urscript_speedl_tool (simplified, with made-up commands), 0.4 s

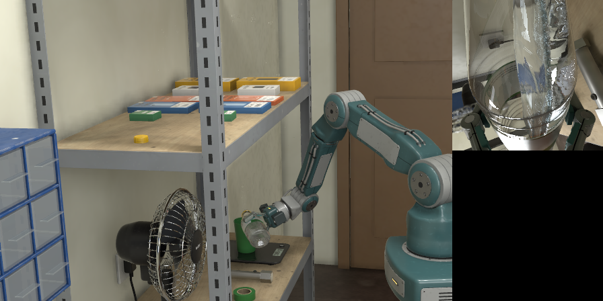R 39 727 2068, -85 35 -39, 33 94 10, 57. Camera 862, -1 23 97, 100 4 0

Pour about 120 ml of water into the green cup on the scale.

speedl(in_tool([0.015, 0.047, 0.012, -0.15, 0.21, -0.56]), a=5)
rq_move(67)
